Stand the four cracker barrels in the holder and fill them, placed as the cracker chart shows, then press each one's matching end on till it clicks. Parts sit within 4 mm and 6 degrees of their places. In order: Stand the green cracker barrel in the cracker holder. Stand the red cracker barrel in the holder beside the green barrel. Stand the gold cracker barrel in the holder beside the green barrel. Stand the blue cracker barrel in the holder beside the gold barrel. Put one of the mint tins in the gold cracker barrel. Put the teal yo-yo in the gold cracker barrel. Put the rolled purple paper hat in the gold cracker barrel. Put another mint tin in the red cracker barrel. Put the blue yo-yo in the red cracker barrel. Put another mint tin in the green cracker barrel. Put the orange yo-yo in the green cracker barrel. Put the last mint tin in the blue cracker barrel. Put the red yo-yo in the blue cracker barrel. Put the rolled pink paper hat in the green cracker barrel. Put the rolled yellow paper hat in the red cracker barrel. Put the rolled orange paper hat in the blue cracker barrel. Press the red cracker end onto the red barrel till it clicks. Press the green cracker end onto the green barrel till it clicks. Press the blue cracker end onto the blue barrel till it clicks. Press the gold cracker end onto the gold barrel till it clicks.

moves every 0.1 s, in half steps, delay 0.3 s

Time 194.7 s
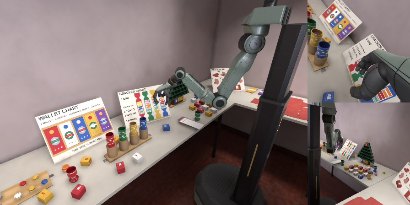C524 R515625528499600499407499536050t519521649i531591650m508591649r487549580e616619513

R571502582500506498500
R571502582500506498500
R573502579502504498500
R571502580502504498500
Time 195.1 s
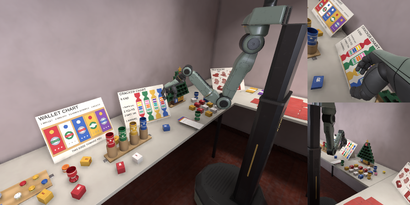C524 R531625545499600500408499539050t519521649i531591650m508591649r487549580e626622516

R571504580502506498500
R571504580502506498500
R571504580502504498500
R571504580500504498500
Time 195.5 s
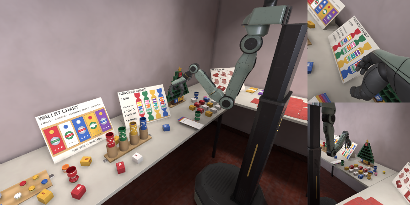C524 R547625563499600499409500542050t519521649i531591650m508591649r487549580e633623518

R571506580500506498500
R571506580502506498500
R571506578502506500500
R571508578
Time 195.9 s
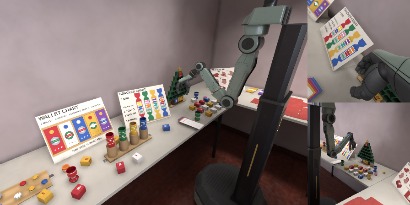C524 R564626580500600499411500545050t519521649i531591650m508591649r487549580e636623521

R569508580502504498500
R569510580502506498500
R571512580502506498500
R571512580502506498500
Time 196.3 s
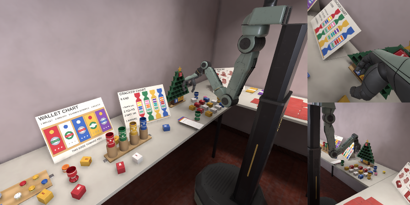C524 R580628597499600499412500548050t519521649i531591650m508591649r487549580e638622526

R571512578
R569514578500504500500
R569518578500506500500
R571520578502506498500
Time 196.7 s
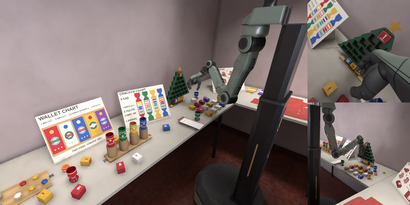C524 R596630615500600500414500552050t519521649i531591650m508591649r487549580e641620535

R570522576502506498500
R568526576
R566530577502504500500
R566536575502506500500
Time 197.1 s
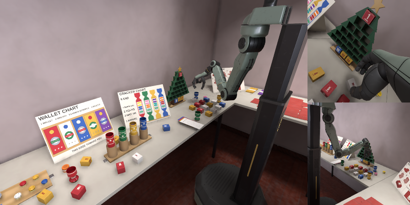C524 R612635632500600499416500555050t519521649i531591650m508591649r487549580e645617546

R565542571
R560550566504504497500
R553558561504504497500
R542564547502504498500
